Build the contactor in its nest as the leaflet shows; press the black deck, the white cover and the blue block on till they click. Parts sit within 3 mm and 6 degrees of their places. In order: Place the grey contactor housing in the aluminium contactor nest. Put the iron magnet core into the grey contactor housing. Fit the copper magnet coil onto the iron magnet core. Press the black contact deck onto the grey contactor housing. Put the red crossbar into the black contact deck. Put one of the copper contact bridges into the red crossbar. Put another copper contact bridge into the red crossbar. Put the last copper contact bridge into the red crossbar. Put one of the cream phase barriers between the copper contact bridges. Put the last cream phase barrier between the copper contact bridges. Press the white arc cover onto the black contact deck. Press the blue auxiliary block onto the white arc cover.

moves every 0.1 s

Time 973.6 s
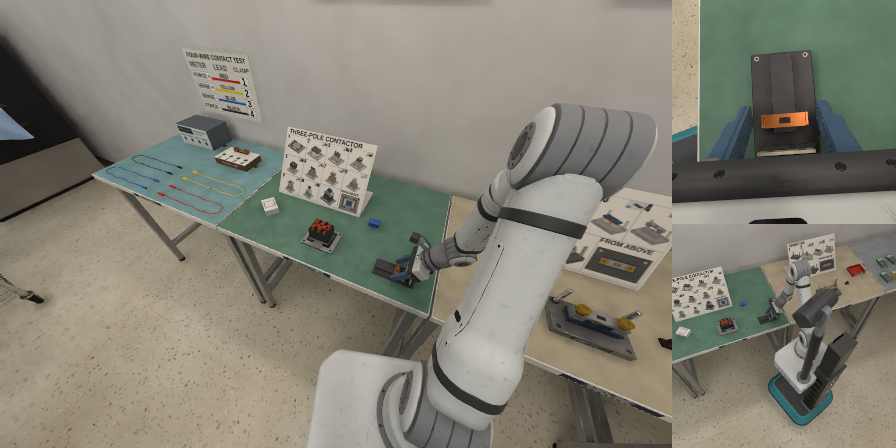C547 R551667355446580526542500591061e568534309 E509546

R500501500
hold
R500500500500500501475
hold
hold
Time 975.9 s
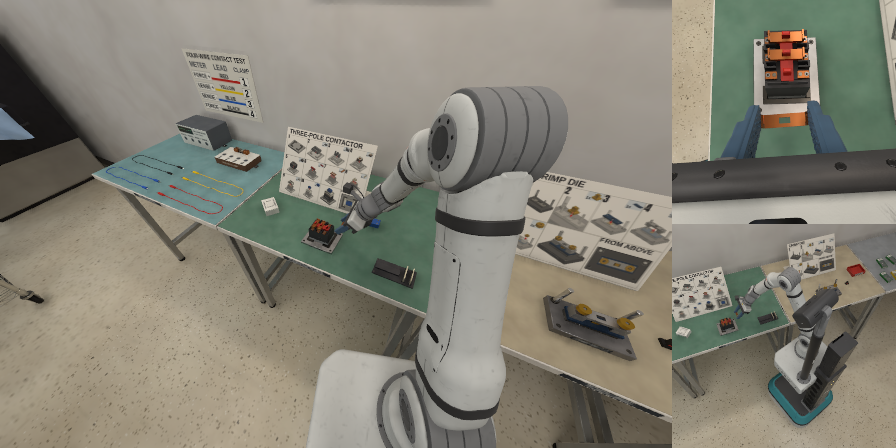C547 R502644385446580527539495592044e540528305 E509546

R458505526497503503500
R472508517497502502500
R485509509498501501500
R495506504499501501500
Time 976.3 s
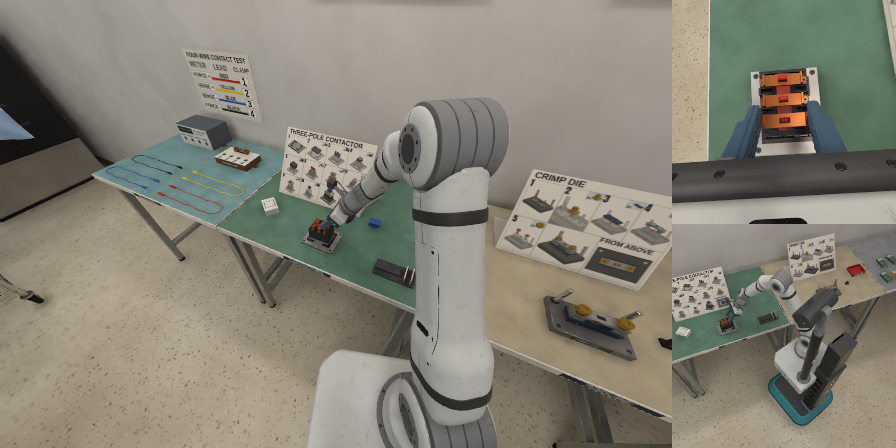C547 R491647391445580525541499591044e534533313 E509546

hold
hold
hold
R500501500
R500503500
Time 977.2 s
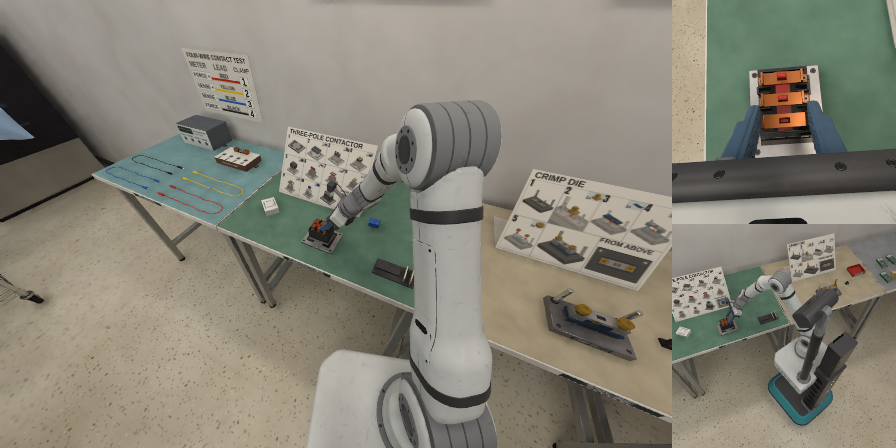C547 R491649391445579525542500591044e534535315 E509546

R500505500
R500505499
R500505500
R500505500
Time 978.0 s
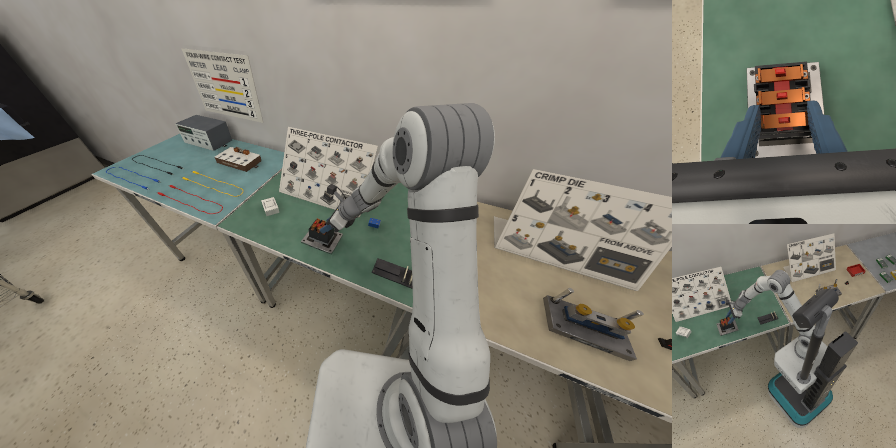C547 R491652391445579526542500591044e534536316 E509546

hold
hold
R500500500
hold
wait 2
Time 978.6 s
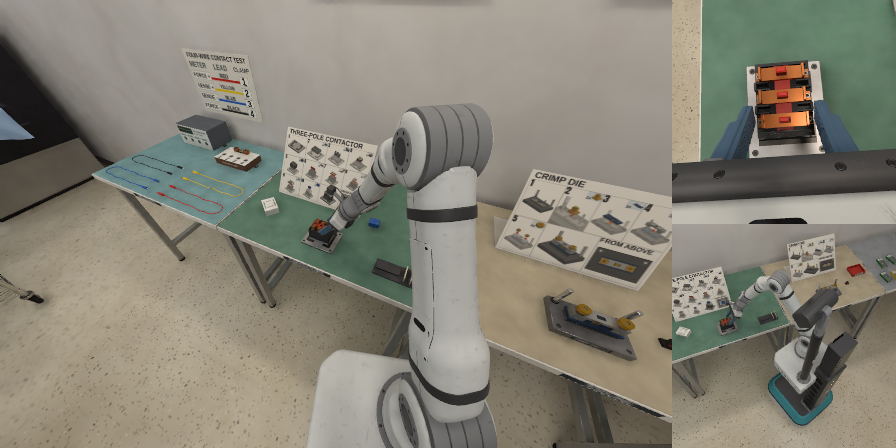C547 R491653391445580526542500591057e533536316 E509546

R500493500
R502487499
R509482495502500500500
R519482489503499499500
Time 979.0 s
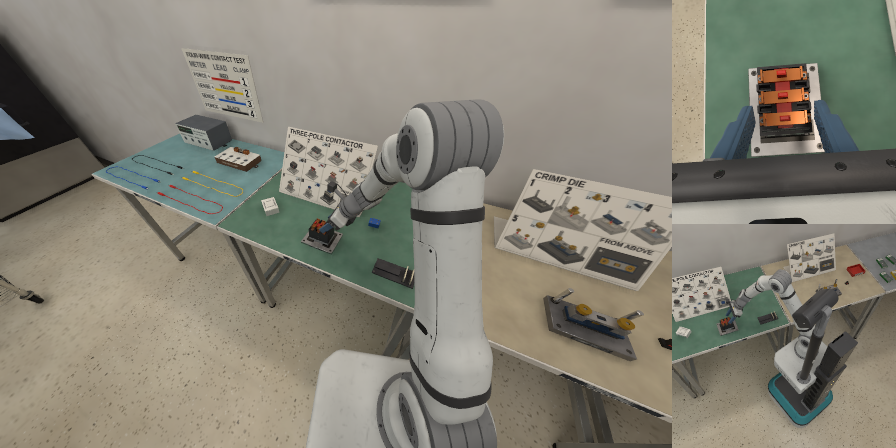C547 R493648390445579526542499591057e535533313 E509546

R532486481502497499500
R544492474502496498510
R550497470502497497500
R552500468501498497500
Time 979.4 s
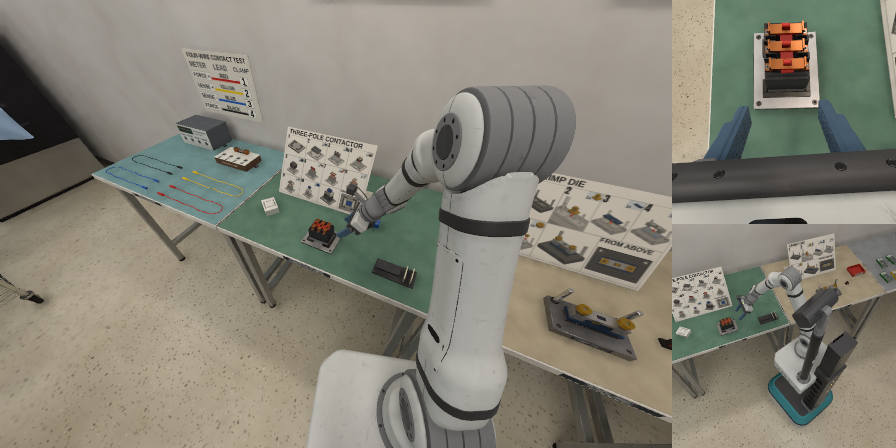C547 R509644380446580527538494592067e542527304 E509546

R552503469
R553506469500499499500
R552508469500500499500
R551509469
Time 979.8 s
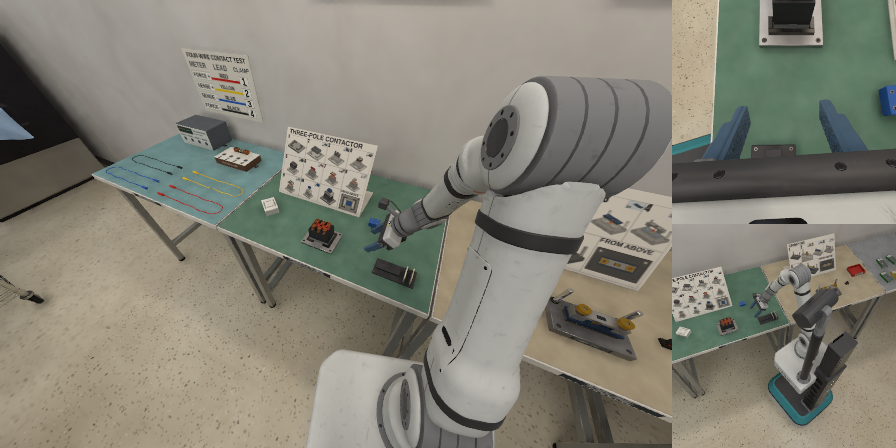C547 R532646367447580528537493593067e552524297 E509546

R551512470499502500500
R550516471498503500500
R544520474497503501500
R535523478497503502500
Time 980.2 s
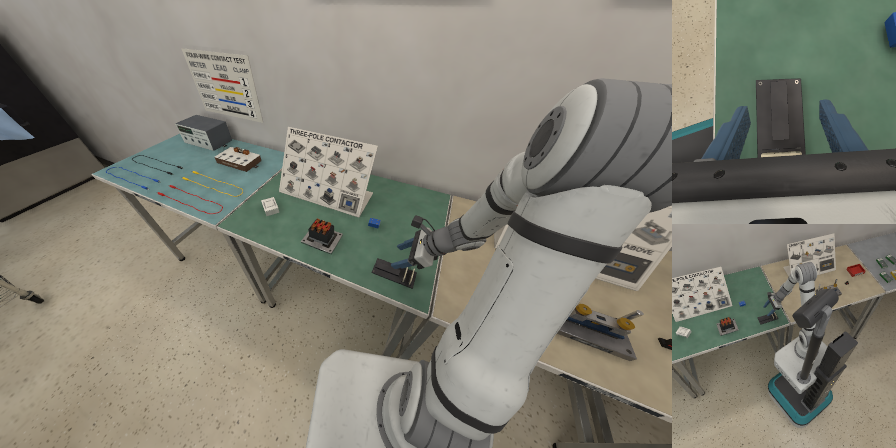C547 R552652355447580528540495591067e562526296 E509546

R522521486496502502500
R510517493496501502500
R503509498
hold
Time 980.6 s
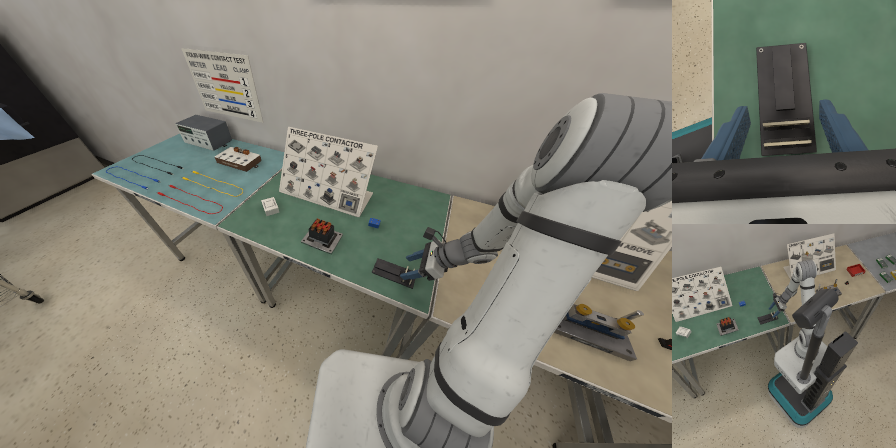C547 R558659351445580526542500591067e569529300 E509546

hold
hold
R500504500
R500508500
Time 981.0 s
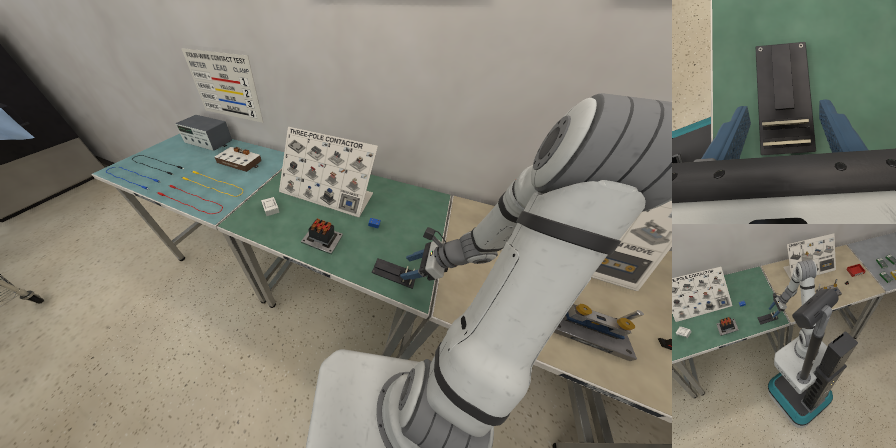C547 R558659351446580526542500591067e569530301 E509546

R500511500
R500513500
R500512499
R500509500
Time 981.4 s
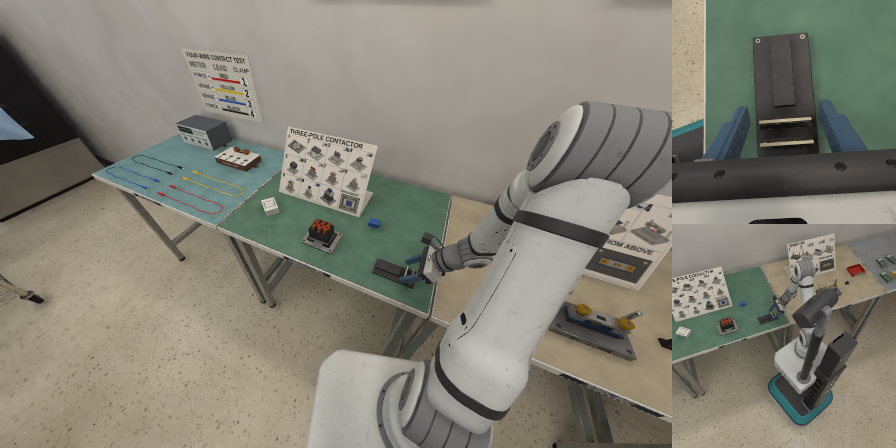C547 R558665351445580526542500591067e571532305 E509546

R500505500
hold
hold
R500499500500500500475
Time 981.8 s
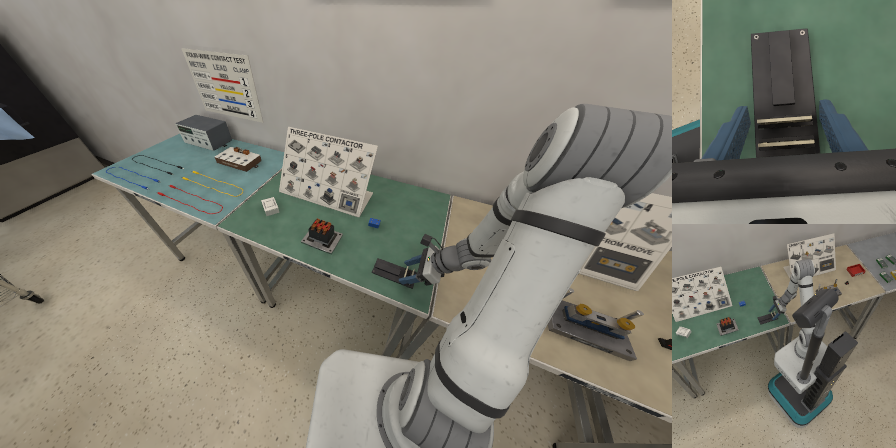C547 R558666351446580526542500591067e572533306 E509546

hold
R500500500
hold
hold
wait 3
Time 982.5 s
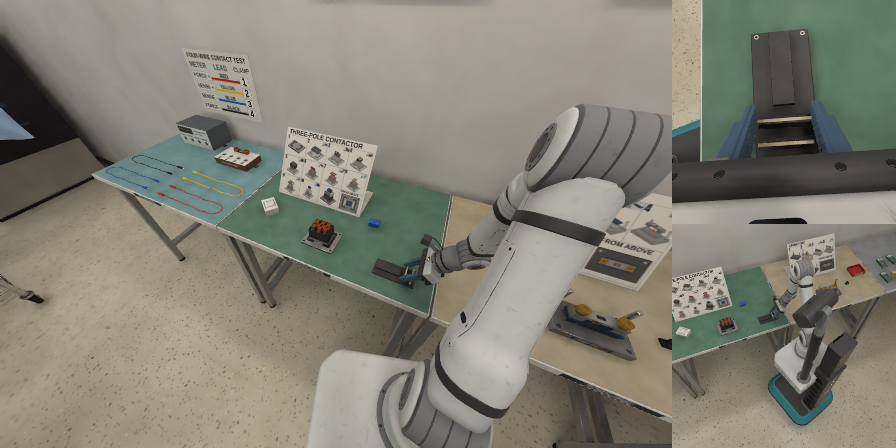C547 R558666351445580526542500591050e572533306 E509546

R500493500
R498484501501500499500
R489473506503499497500
R478466513505497496500
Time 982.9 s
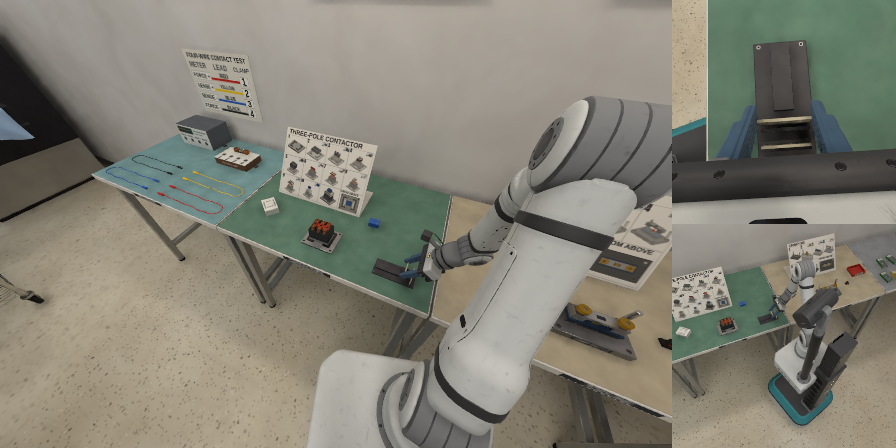C547 R556660353447580527542497591050e567529301 E509546

R464467521504496497500
R454471527503496498500
R449477531502496499500
R447482532501497499500
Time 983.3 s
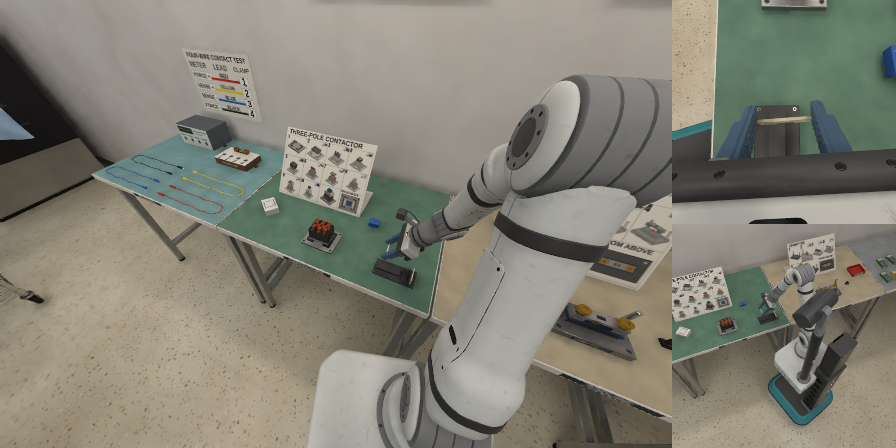C547 R538647363449582527536491593050e554524295 E509546

R446486532500498501500
R445488532
R445490532499501502500
R444492533499502502500
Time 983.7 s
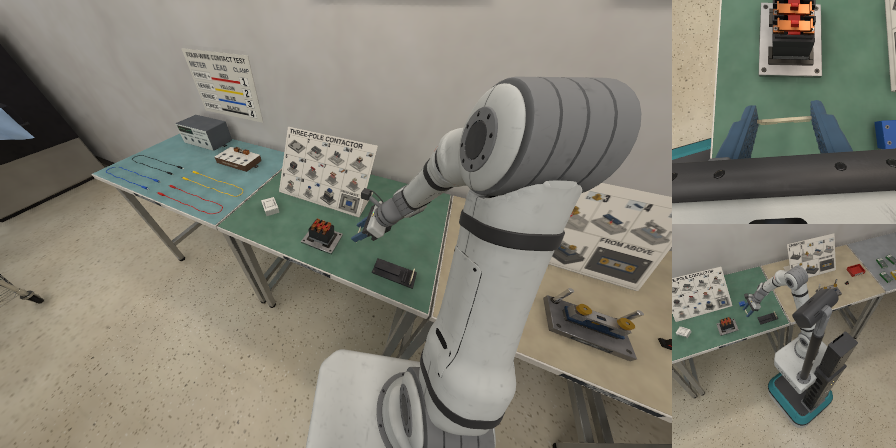C547 R515642376448581526535493593050e544525299 E509546

R444495533499502503500
R445498533499503503500
R449502531498504503500
R455505527498504503500
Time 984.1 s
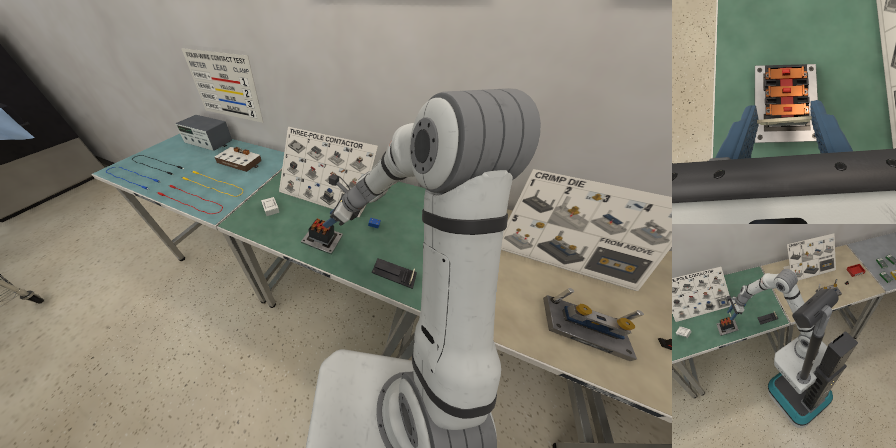C547 R492641390447581526539496592050e535530308 E509546

R469508518498504503500
R483509510
R494507504499501501500
R498503502
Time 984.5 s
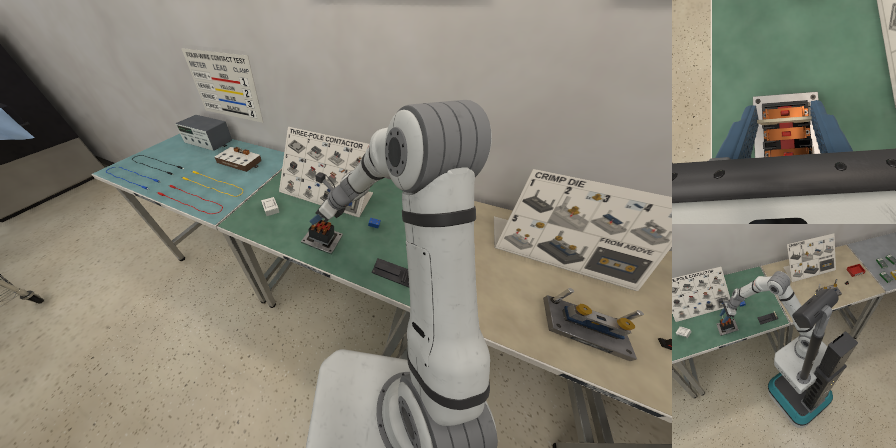C547 R483644395445580526542499591050e530534314 E509546

hold
hold
hold
R501502500
R501503499
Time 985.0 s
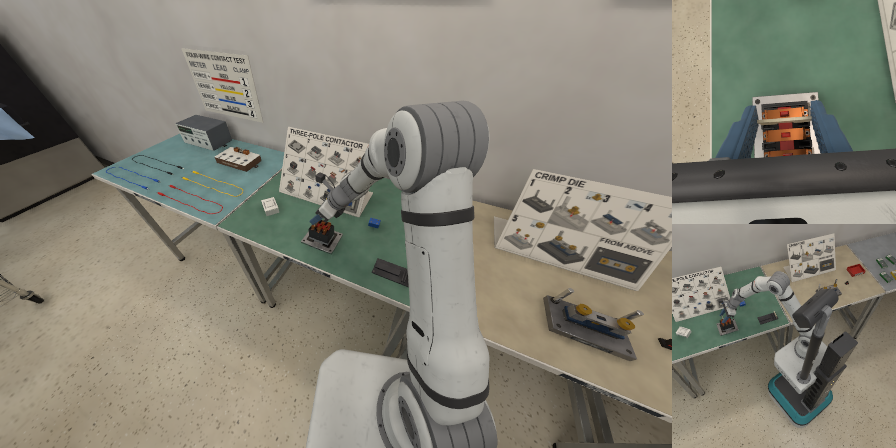C547 R483644395445580526542500591050e530535314 E509546

R501504499
R500505500
R500506500
R500506500
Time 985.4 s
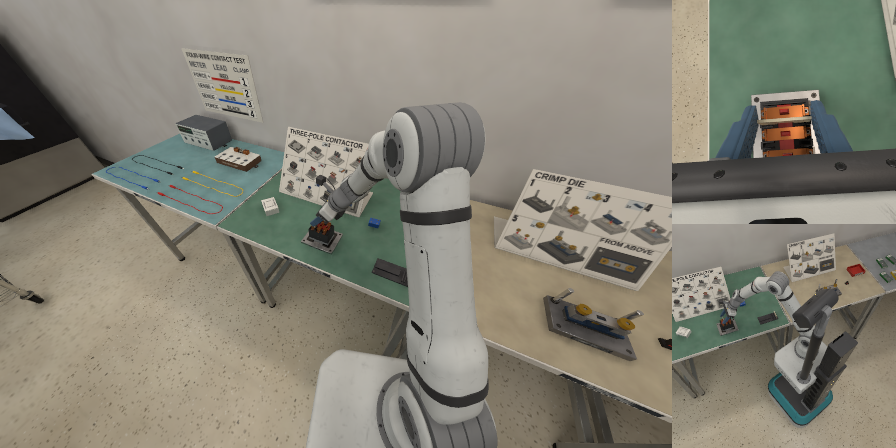C547 R483647395445580525542500591050e530535315 E509546

R500505500
R500505500
R500505500
R500506500
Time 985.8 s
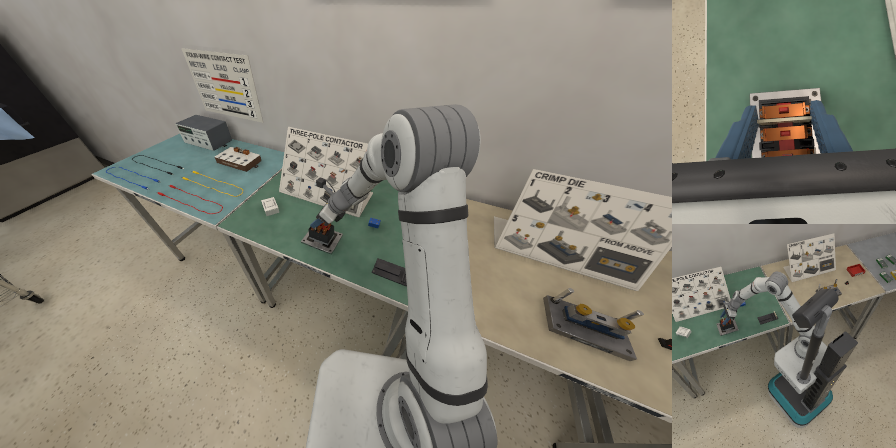C547 R483649395445580526542500591050e530536316 E509546

R500506500
R500505500
hold
R500502500500500499515
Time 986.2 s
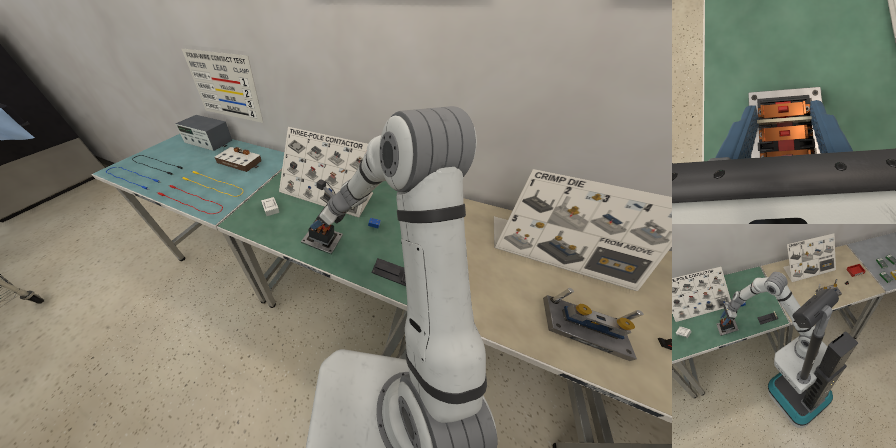C547 R483650395445579526542500591050e530537318 E509546

R500502500500500499513
hold
R500501500
hold
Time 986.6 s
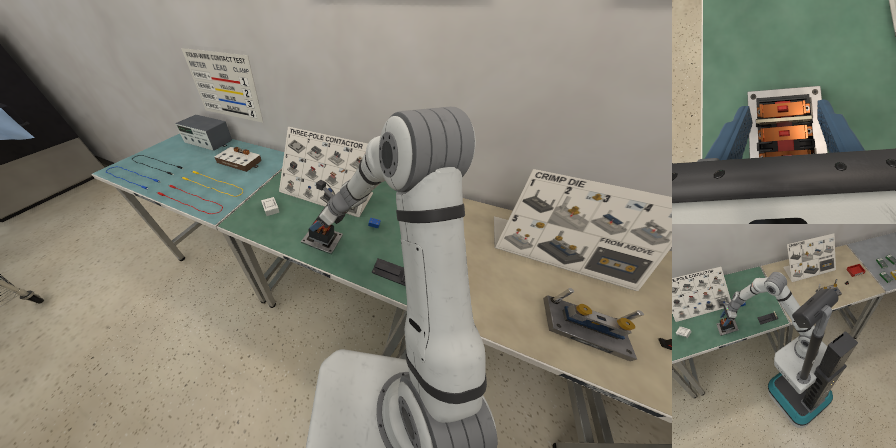C547 R483651395446580526542500591063e529537318 E509546

hold
hold
R500493500
R501485499
R508481495501499500500
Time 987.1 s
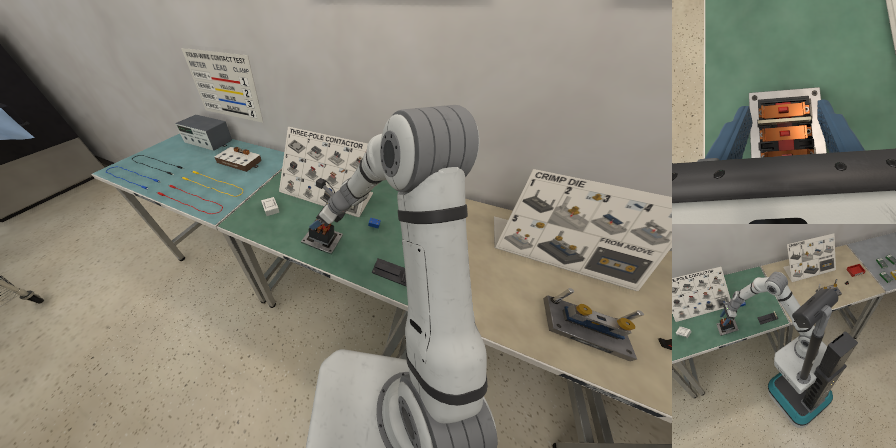C547 R483648395446580526542499591063e530536316 E509546

R518482490502498499500
R532486482502497498500
R544491474502496498504
R551496470501496498500
